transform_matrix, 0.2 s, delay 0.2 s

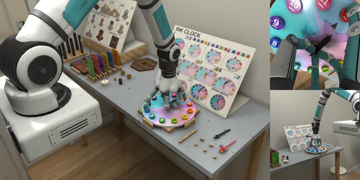R 560 60 45, 0 1 -100, -26 -96 -1, 9, tips 0 -12 133, 94 -31 142, 7 10 133, -7 11 133, -94 -30 142. Base. Camera -62 -584 721, 48 68 -55, 79 -61 -7
matrix: 0.965 -0.264 0.002 0.560 -0.264 -0.965 0.007 0.060 0.000 -0.007 -1.000 0.045; gripper: 0.009; thumb: 0.000 -0.012 0.133; index: 0.094 -0.031 0.142; middle: 0.007 0.010 0.133; ring: -0.007 0.011 0.133; little: -0.094 -0.030 0.142
base: 0.000 0.000 0.000

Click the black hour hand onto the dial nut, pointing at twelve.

matrix: 0.971 -0.241 -0.002 0.559 -0.241 -0.971 0.002 0.059 -0.002 -0.001 -1.000 0.065; gripper: 0.000; thumb: 0.000 -0.008 0.130; index: 0.094 -0.031 0.143; middle: 0.006 0.007 0.131; ring: -0.005 0.007 0.130; little: -0.093 -0.030 0.143
